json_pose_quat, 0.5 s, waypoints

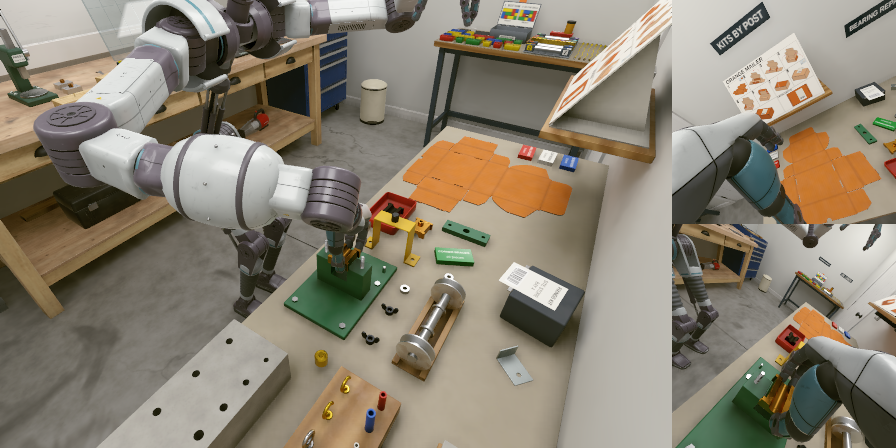R 657 -470 110, 0 1 -100, 2 100 1, 49, tips 21 22 153, 33 93 154, 9 90 154. L 659 164 462, 0 0 -100, -100 0 0, 119, tips 22 14 152, 30 -130 154, 6 -130 154. Base. Camera 875 -1007 656, -32 71 -63, 91 42 0
{"right": {"position": [0.657, -0.470, 0.110], "rotation": [0.001, -0.011, -1.000, -0.004], "gripper": 0.049, "thumb": [0.021, 0.022, 0.153], "index": [0.033, 0.093, 0.154], "middle": [0.009, 0.090, 0.154]}, "left": {"position": [0.659, 0.164, 0.462], "rotation": [0.001, 0.707, -0.707, 0.002], "gripper": 0.119, "thumb": [0.022, 0.014, 0.152], "index": [0.030, -0.130, 0.154], "middle": [0.006, -0.130, 0.154]}, "base": [0.000, 0.000, 0.000]}

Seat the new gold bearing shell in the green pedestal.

{"right": {"position": [0.656, -0.469, 0.106], "gripper": 0.034, "thumb": [0.023, 0.042, 0.149], "index": [0.032, 0.083, 0.153], "middle": [0.009, 0.082, 0.151]}}
